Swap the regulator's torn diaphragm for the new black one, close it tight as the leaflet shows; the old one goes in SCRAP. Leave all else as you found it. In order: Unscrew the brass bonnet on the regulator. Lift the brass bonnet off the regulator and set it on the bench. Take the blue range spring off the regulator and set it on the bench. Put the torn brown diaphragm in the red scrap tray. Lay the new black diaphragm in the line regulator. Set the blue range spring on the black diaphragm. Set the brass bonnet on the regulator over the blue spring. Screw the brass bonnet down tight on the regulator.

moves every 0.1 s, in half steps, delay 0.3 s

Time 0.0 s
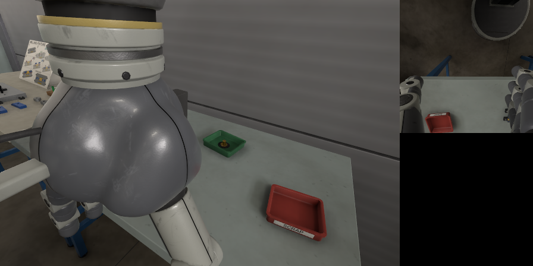C529 R486555283500600500418500557152t500408676i530590678m500590678r470590678e396456255

hold
Ri500503499r500503499
Ri500513494r500513494
Ri500520490r500520490
Ri500528482r500528482
Ri500522485r500522485
Ri500515489r500515489
Ri500508494r500508494
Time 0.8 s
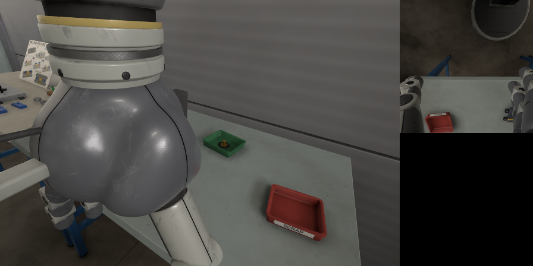C529 R486555283500600500418500557152t500408676i530605672m500590678r470605672e396456255

hold
hold
B504500505
B514500517
B526501533
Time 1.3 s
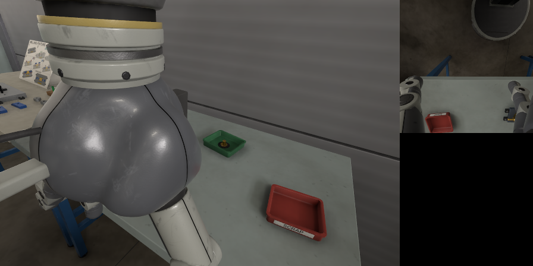C529 R486555283500600500418500557152t500407676i530624657m500590678r470624657e396456255

R502502509 B538502548
B547502558
B552503564
B553503568
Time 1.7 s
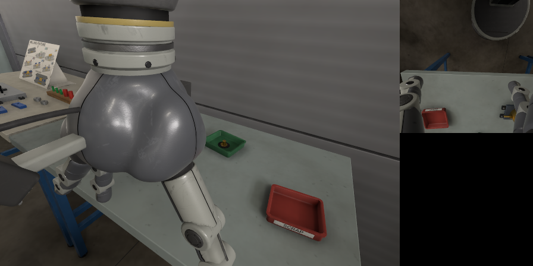C529 R487555294500600501415500553152t500407676i530624658m500590678r470624658e399456262

B551503564
B546503557
B537502545
B525501529
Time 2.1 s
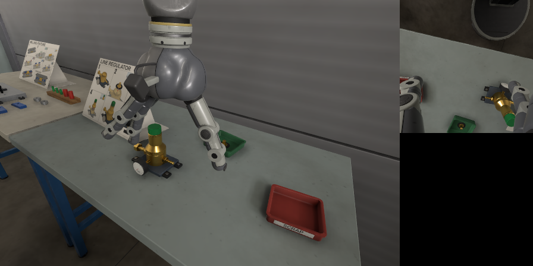C529 R488555337500600500407500536152t500407676i530624658m500590678r470624658e408456287

R500498494 B511500513
R502498492
hold
hold
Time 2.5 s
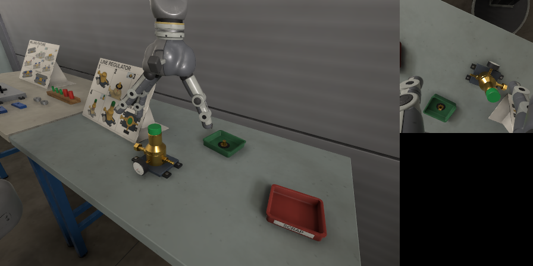C529 R483555368500600499403500522152t500407676i530624658m500590678r470624658e411456307

hold
hold
hold
hold
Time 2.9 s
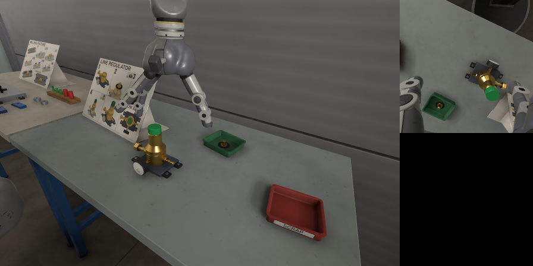C529 R483555368500600500402500522152t500407676i530624658m500590678r470624658e411456308

R497502503500510500500t500502500m500498500
R494504507500524500500t500511500m500489500
R492508514500546500500t500512500m500488500
R488512519500566500500t500511499m500489499
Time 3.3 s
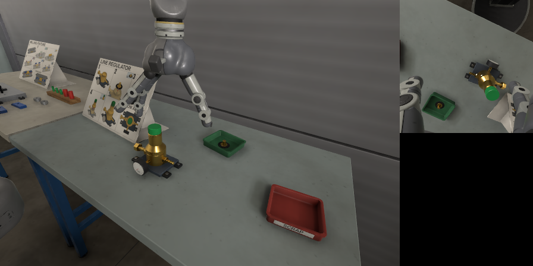C529 R483555368500600500402500522152t500407676i530624658m500590678r470624658e411456308

R485514523500578500500t500508499m500490499
R483514522500582500500t500507500m500489500
R481514521500584500500t500507500m500488500
R482516524500586500500t500507500m500488500
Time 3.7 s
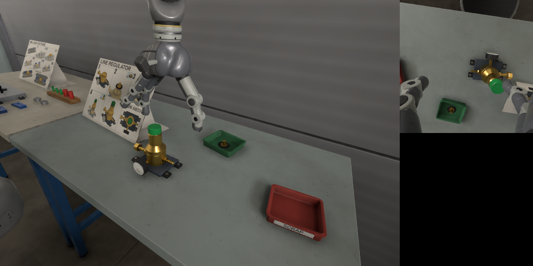C529 R481557371500600500415500553136t500419676i530624658m500578678r470624658e411456309

R482516524500586500500t500507500m500488500
R482514524500584500500t500507500m500488500e504502507
R482514524501584498500t500508499m500488500e505502506
R482514524501586498500t500509499m500488500
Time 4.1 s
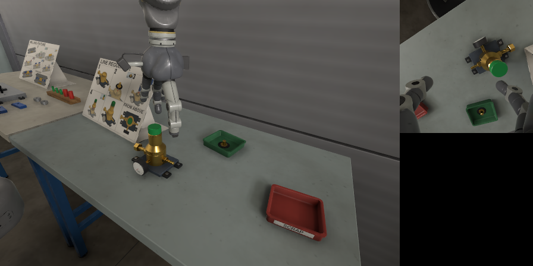C529 R478560376500600500465500593114t500427676i530624658m500564678r470624658e411456313

R482516524502586501500t500509500m500495500
R482516524502584501500t500509500m500495500
R485514523500584500500t500510500
R482514524500586500500t500510500
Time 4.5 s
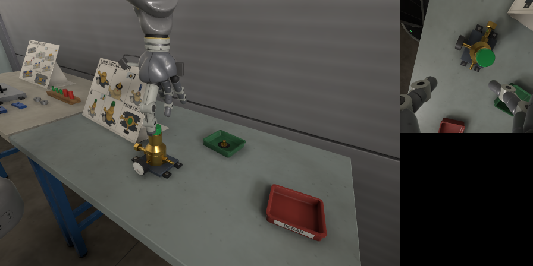C529 R474563381500600499529501596092t500435676i530624658m500550678r470624658e412457315

R482516524501584498500t500510500
R482518524501584498500t500506500i500499500m500487498r500499500
R482524524502584501500i500501499m500499500r500501499
R485534521502572501500t500502500i500502498m500502500r500503498e516506511
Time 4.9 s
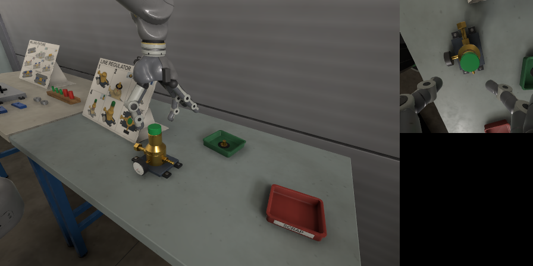C529 R470567387500600499582501558078t500445676i530624658m500546678r470624658e412457318

R492550512500544500500i500503497r500503497
R497558503500518500500i500504496r500503497
R498548501i500504496
R500528500i500503497
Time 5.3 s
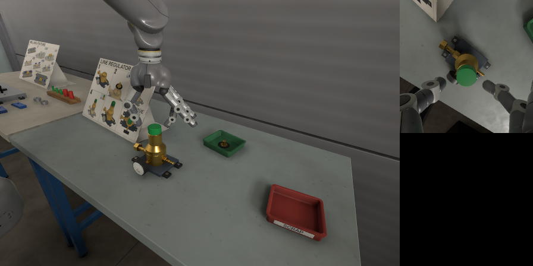C529 R466573392500600500600500500068t500451676i530621660m500542678r470622660e414458321

R498512499
hold
Ri500503497
hold
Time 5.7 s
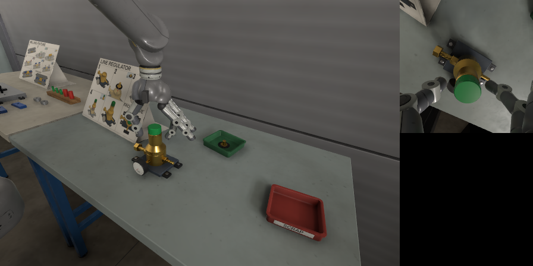C529 R466583392499600500600501492071t500452676i530621661m500545678r470624657e419460324

Rt500505500i500505495m500495500
R501500502
R503500503t500505500
R503502503500498500500t500505500m500495500
R501502502t500505500m500495500
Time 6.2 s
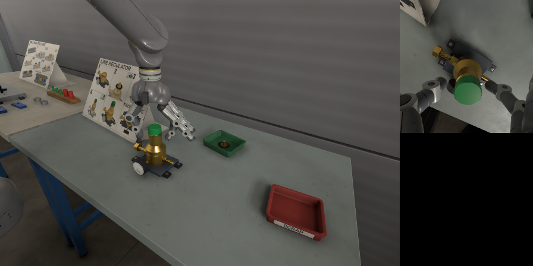C529 R466583392500600500600500492067t500453676i530619662m500544678r470624657e419460324

R501500502500498500500t500505500
R499500502500496500500t500505500m500495500
R500500500t500505500m500495500
R500500500500498500500t500505500
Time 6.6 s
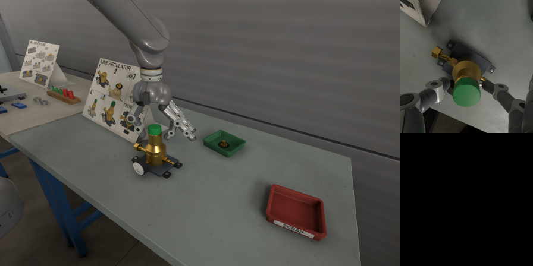C529 R467583393500600500600500493056t500458676i530619662m500538678r470624657e420461324

R500500500500496500500t500505500m500495500
Rt500506500m500496500
R500500500500498500500t500506500m500496500
R500500500500496500500t500506500m500501500
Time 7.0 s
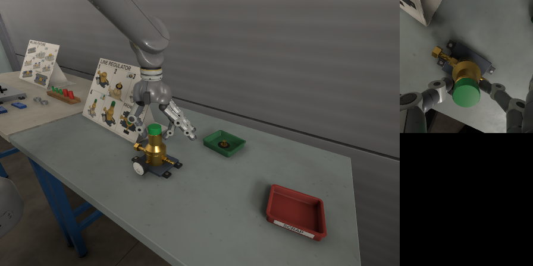C529 R467583393500600500600500495048t500463676i530619662m500533678r470624657e420461324

Rt500508498i500505496m500488497r500498501
R500500500500492500500t500519493i500502499m500469489r500493506
R501500498501472498500t500530487i500497502m500454478r500493506
R501498498500448500500t500531487i500492506m500453477r500492506
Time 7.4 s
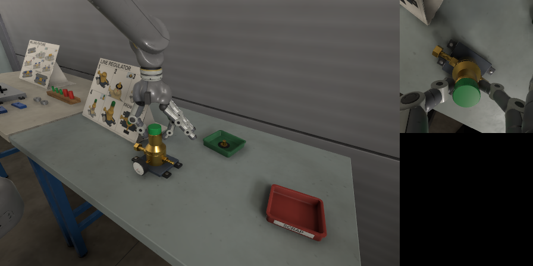C529 R466583393500600500600500498041t500468677i530619662m500532678r470624657e420461324

R500498500500424500500t500532487i500492506m500453477r500492506e514504488
R500498500500408500500i500492506r500492506
R500498500500400500500i500492505r500492505
R500498500500398500500i500492505r500492505
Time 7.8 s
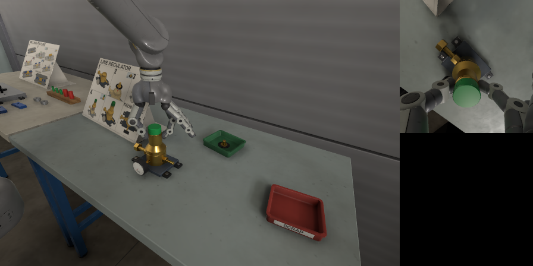C529 R467583393500600500597500526036t500470675i530616664m500529677r470616664e421461324

R500498500499400502500i500493504r500492505e522508482
R500498500499400502500i500492504r500492505
R500498500500400500500r500492504
R499498502500402500500i500494503r500493503
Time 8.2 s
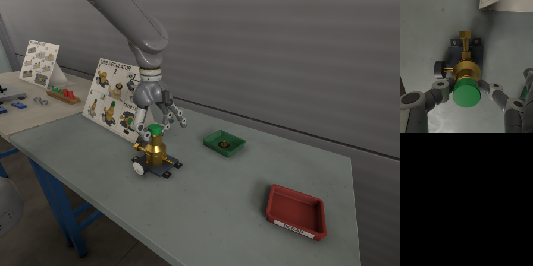C529 R466583393501600500552500585036t500470675i530606671m500529677r470607670e424462321

R499498502499402502500i500494503r500495502e529512481
R499498502499402502500r500496502
R499498502500402500500
R499498502500400500500e527514481
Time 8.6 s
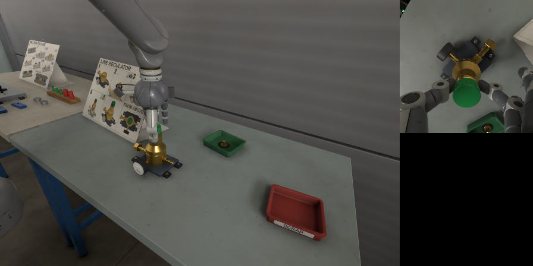C529 R467583393500600500479500598036t500470675i530599674m500529677r470597675e428464317

R499498502500400500500
R499498502500402500500
R499498502500402500500e529518481
R499498502500400500500
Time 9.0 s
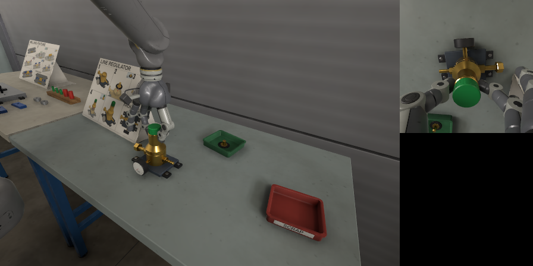C529 R467583393500600500417500556036t500470675i530595676m500529677r470595676e434467313

R499498502500400500500
R498498501500402500500e529520481
R498498501500402500500
R500498500500414500500
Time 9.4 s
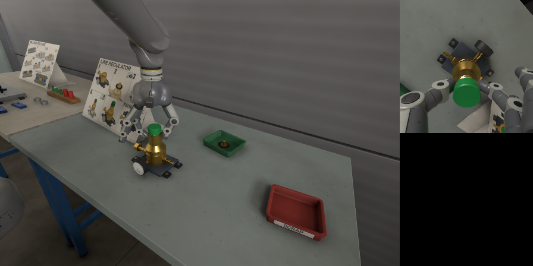C529 R467583393500600500401500483036t500470675i530595676m500529677r470594676e440470308

R500498500500452500500
hold
hold
hold
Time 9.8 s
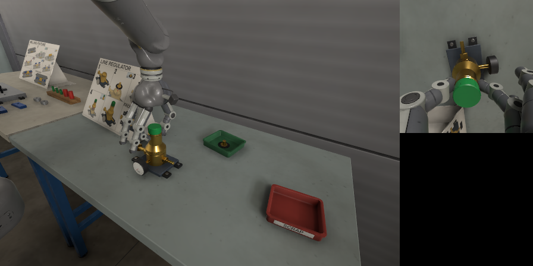C529 R467583393500600500433500426036t500470675i530595676m500529677r470594676e446475305

hold
hold
R498496499
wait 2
Rt500521493m500468488
R500496500500502500500t500505499m500492498
Rt500499500m500501500
R500498500501510498500t500498500m500502500
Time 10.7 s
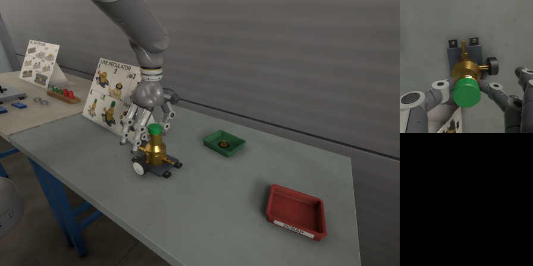C529 R467583393500600500434500425036t500470675i530595676m500529677r470594676e446475305

R498498499501546498500t500497500m500503500
R498498499500584500500t500496500m500502500e480484511
R500500500500600500500m500502499
R500502500500602500500i500504498m500501500r500504498
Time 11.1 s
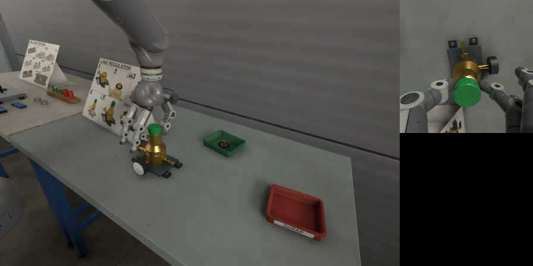C529 R467583393500600500428500431042t500467676i530595676m500532678r470594676e446474305

R500500500500600500500i500516491m500501500r500516491
R500498500500600500500t500499500i500522487r500520489e474482517
R500500500500602500500i500522486m500501500r500520488
R501500498500602500500i500515489r500516489
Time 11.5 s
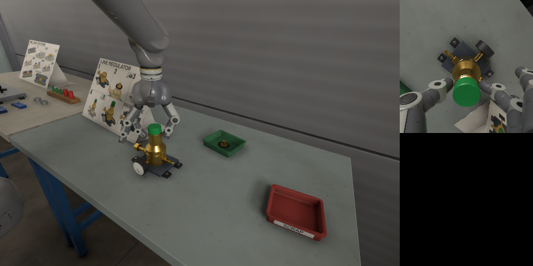C529 R467583393500600500400500498047t500464676i530597676m500534678r470596676e440470308

R500500500500602500500i500509493r500510492
R498498499500600500500r500507494e476488516
R500498500500600500500i500504496
R501500498500600500500i500502498
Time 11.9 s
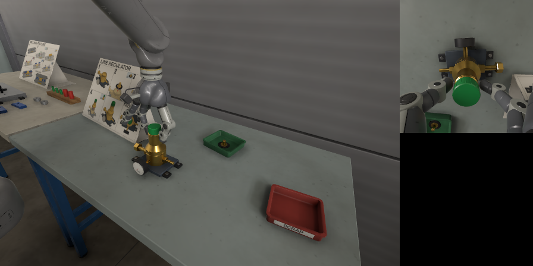C529 R467583393500600500428500569048t500463676i530621660m500535678r470619662e434466313

R500500500500600500500
R500500500500602500500e481492515
R500500500500602500500
R500500500500600500500
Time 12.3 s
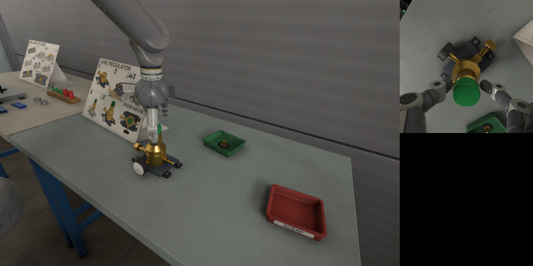C529 R467583393500600500497500600048t500463676i530624657m500535678r470624657e429464317

R498498499501600498500
R500498500501600498500e484496510
R500500500500600500500
R500502500500602500500
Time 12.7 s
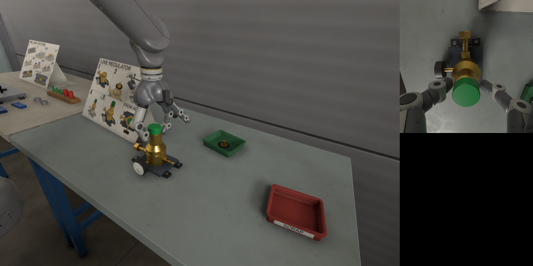C529 R467583393500600500569500573048t500463676i530625657m500535678r470625657e424462321

R499500502500602500500
R498498499500600500500
R501500498500600500500
R500500500500600500500e492498506
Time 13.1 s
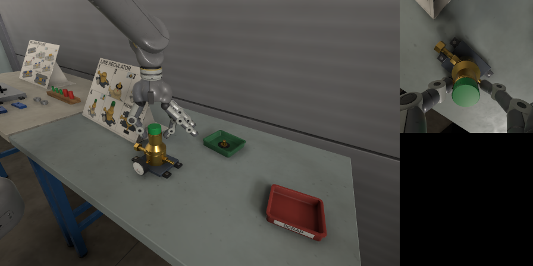C529 R467583393500600500600500503048t500463676i530625657m500535678r470625657e421461323

R499500502500600500500
R500500500500602500500
R500500500501602498500
R500500500501594498500
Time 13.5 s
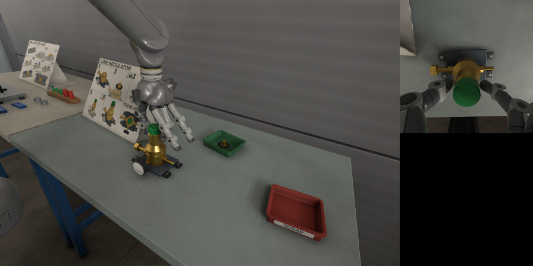C529 R467583393500600500574500432048t500463676i530625657m500535678r470625657e418460326

R500500500500556500500
R500500500500518500500
hold
hold
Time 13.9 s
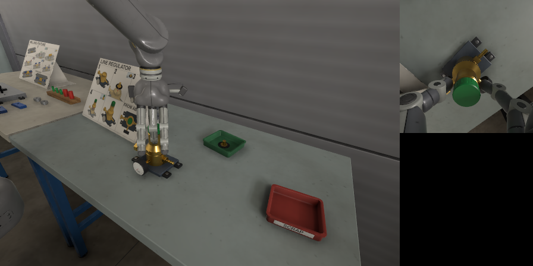C529 R467583393500600500511500401048t500463676i530625657m500535678r470625657e415460328

R501498498t500504500m500496500
R501498498500498500500t500505500m500495500
R501498498500496500500t500505500
Rt500501500m500495500
R500500500500496500500m500495500
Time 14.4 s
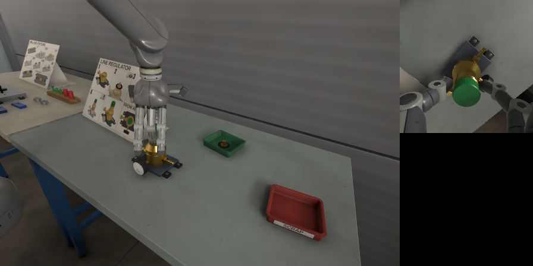C529 R467583393500600500508500400048t500463676i530625657m500535678r470625657e415460328

R500500500500492500500t500507498i500499501m500492498
R500500500500476500500t500519494i500494505m500475491r500497503
R500500500500454500500t500531489i500493506m500459481r500493506e511502493
R500498500500428500500t500533487i500493506m500455477r500491508
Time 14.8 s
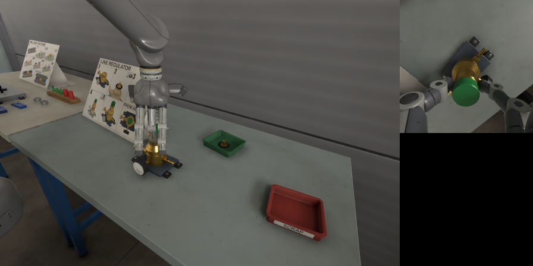C529 R467583393500600500511500401041t500466676i530625657m500530678r470625657e415460328

R501498498500410500500t500533487i500492506m500454477r500492506
R501498498500402500500i500492506r500492506
R499498498500400500500i500492506r500493505
R501498498500400500500i500492505r500497502e515502486
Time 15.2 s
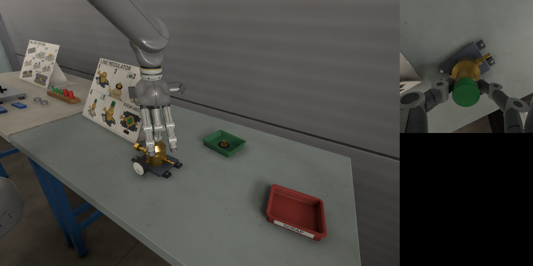C529 R467583393500600500544500410036t500469675i530619662m500528677r470619662e416460327

R501498498500400500500i500492505
R501498498499400502500
R501498498499400502500i500493504
R501498498500400500500
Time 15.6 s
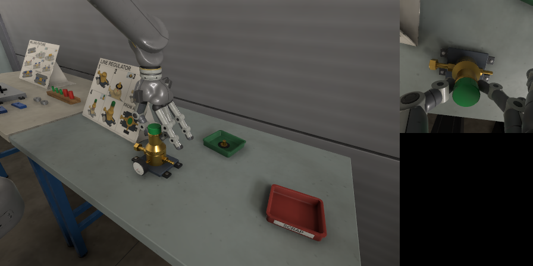C529 R467583393500600500590500456036t500469675i530611668m500528677r470608670e418460325

R501498498500398500500e516504482
R501498496500396500500
R501498496499396502500i500498501r500502498
R501498498500396500500
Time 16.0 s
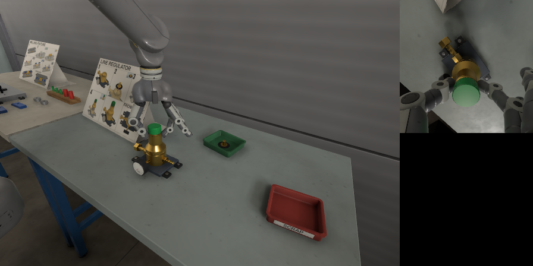C529 R467583393500600500595500531036t500469675i530602673m500528677r470605672e421461323

R501498498500396500500e522508482
R501498498500394500500
R502498499500394500500
R501498498498396499500e527512481
